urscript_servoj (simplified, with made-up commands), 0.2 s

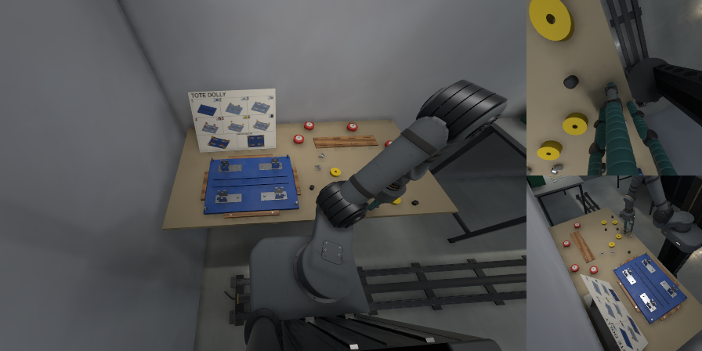R joints 24 44 27 138 -6 18 -2, 302 -299 17, -1 0 -100, -93 -37 1, 53. Torso joints 731. Base. Camera 11 164 733, 56 -4 -83, -6 -100 0
servoj([0.4104, 0.7595, 0.4728, 2.4025, -0.1046, 0.3133, -0.0299])
rq_move(150)
set_torso([0.731])
set_base([0.000, 0.000, 0.0000])

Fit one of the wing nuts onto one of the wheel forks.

rq_move(229)
